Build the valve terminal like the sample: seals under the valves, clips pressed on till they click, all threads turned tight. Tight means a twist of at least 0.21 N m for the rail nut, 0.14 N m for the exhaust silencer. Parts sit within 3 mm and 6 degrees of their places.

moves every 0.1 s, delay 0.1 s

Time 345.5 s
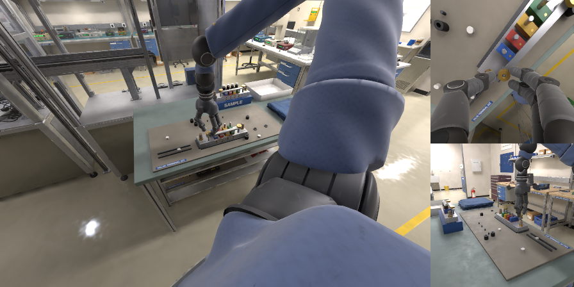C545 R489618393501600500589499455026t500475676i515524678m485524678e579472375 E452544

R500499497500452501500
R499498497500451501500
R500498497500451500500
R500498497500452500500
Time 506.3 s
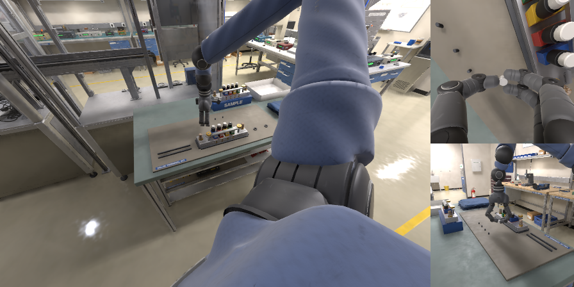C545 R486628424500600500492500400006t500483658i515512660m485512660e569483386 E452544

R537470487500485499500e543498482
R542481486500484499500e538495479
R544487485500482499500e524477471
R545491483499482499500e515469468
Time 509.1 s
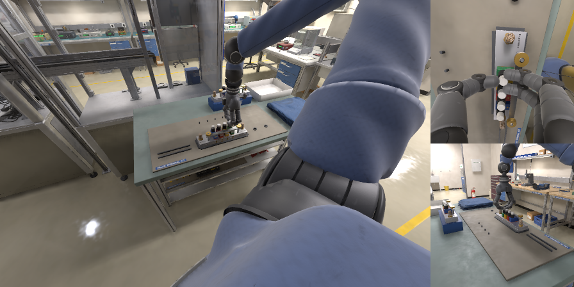C545 R519622413500600500537500407006t500483658i515512660m485512660e599475367 E452544

hold
hold
hold
R500498498
hold
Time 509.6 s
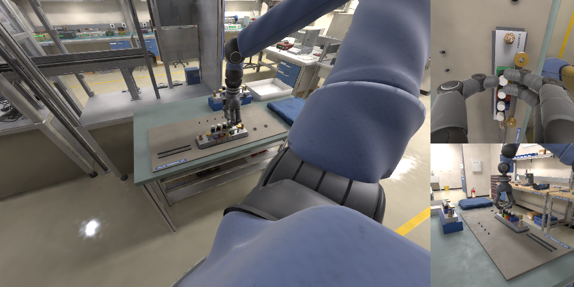C545 R519622413500600500537500407006t500483658i515512660m485512660e599475367 E452544

hold
R500499498
R500500498
R500500498
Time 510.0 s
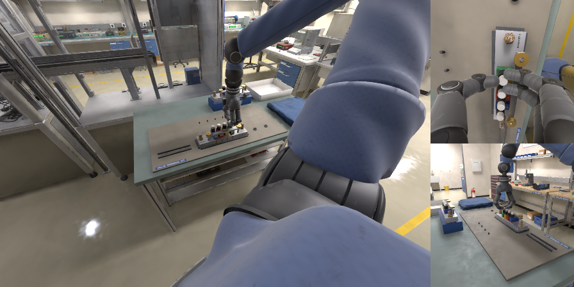C545 R519622413500600500537500407006t500483658i515511660m485512660e599475367 E452544

hold
hold
Rt500502500
Rt500501500i500499500m500499500
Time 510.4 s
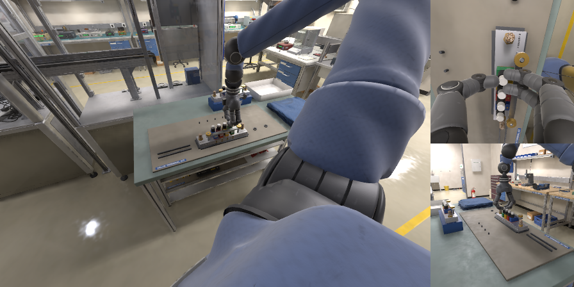C545 R519622413500600500537500407006t500483658i515511660m485512660e599475367 E452544

Rt500499500i500501500m500501500
Rt500498499i500503500m500502500
Rt500497500i500504500m500504500
Rt500497500i500504500m500504500
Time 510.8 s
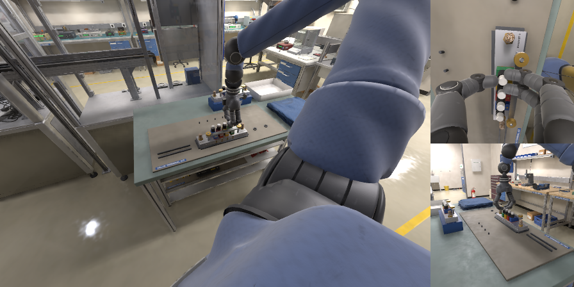C545 R519622413500600500537500407009t500481658i515513660m485513660e599475367 E452544

hold
Ri500503500m500503500
Rt500501500
Ri500502500
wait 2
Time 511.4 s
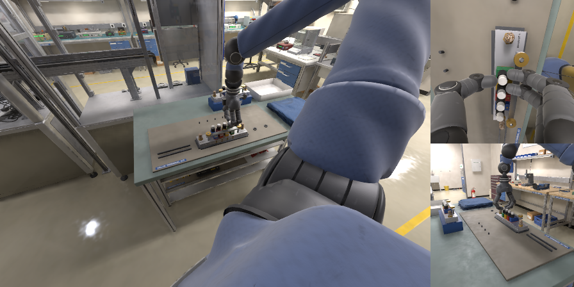C545 R519622413500600500537500407016t500480659i515518660m485518660e599475367 E452544

R500494498
R500489497
R502487492
R504490487
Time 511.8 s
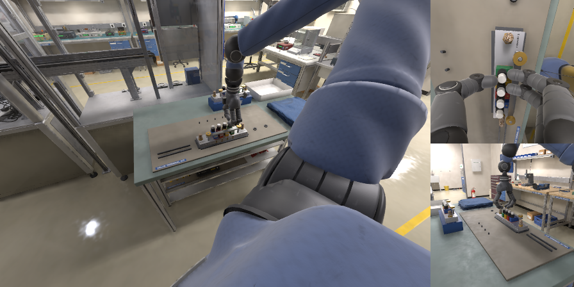C545 R519620412500600500537500407016t500480659i515518660m485518660e599474366 E452544

R505496486
R504502490
R502507494
R501509497
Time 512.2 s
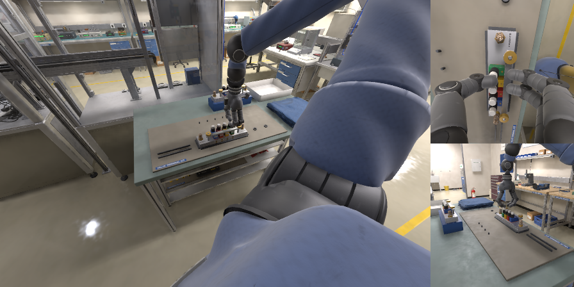C545 R521620408500600501537501407016t500480658i515518660m485518660e602473364 E452544

R500510497
R501511497
R501510497t500498504
hold
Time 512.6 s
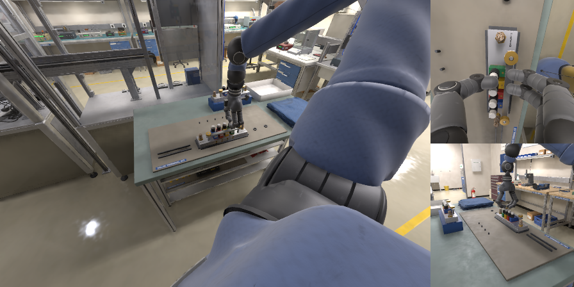C545 R521621409499600502537502407014t500482654i515518660m485518660e602475365 E452544

Rt500497506
Rt500497507
R502507495t500490508i500506500m500506500
R502502495t500479509i500514500m500514500
R501494496t500475509i500514500m500514500
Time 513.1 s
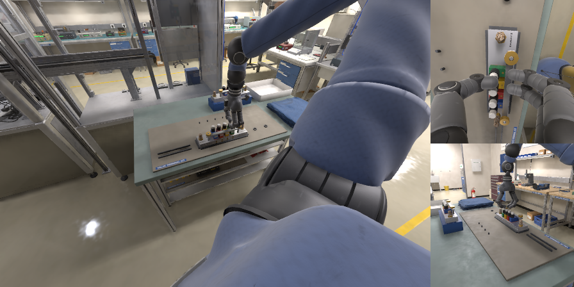C544 R521621409499600502537502407018t500480655i515521660m485521660e603475365 E452544

R500483499t500474508i500510500
R499471500t500479505
R499456499t500498500e498477480
R499446498t500509496e498472475
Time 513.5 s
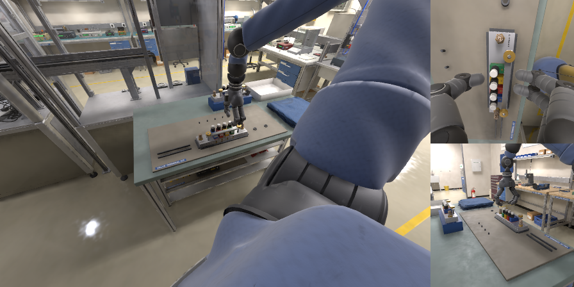C545 R521612408500600501537501407058t500453664i515533660m485533660e603471360 E452544

R498444499t500512495e498474475
R499449500
R499463501
R499476500e504500496
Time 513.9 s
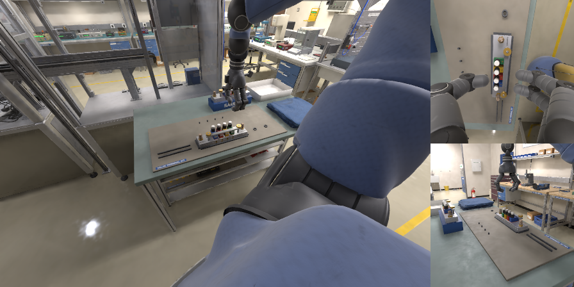C545 R521591409500600501537501407046t500464659i515533660m485533660e603460349 E452544

R500489499e505507503
hold
hold
hold
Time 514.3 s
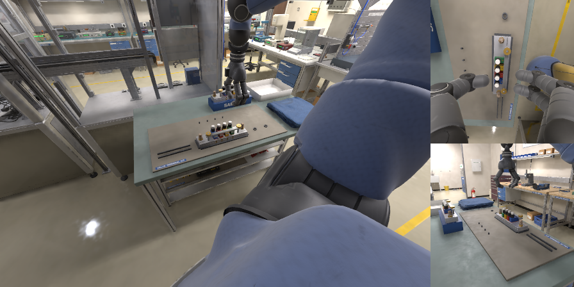C545 R521587409500600500537500407046t500465658i515533660m485533660e604459347 E452544

hold
hold
hold
hold
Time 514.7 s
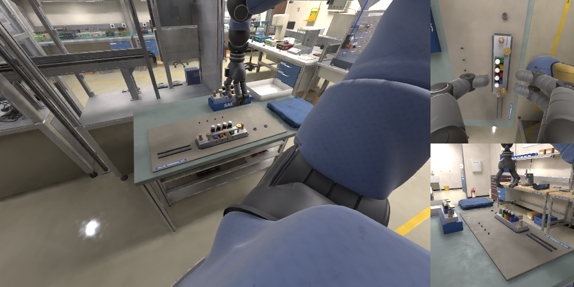C545 R521587409500600500537500407046t500465658i515533660m485533660e604459347 E452544

hold
hold
hold
hold
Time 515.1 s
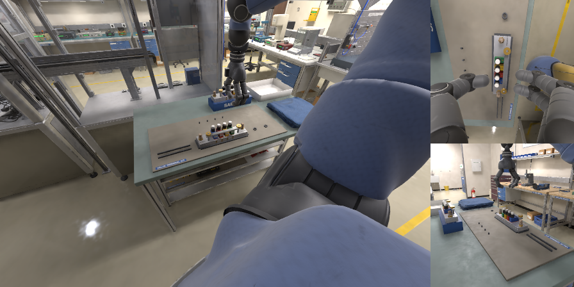C545 R520587409500600500537500407046t500465658i515533660m485533660e604459347 E452544

hold
hold
hold
hold
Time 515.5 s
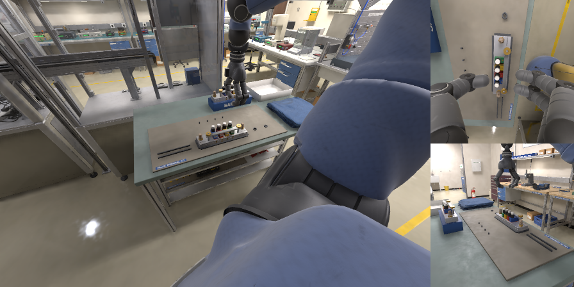C545 R520587409500600500537500407046t500465658i515533660m485533660e604459347 E452544

done
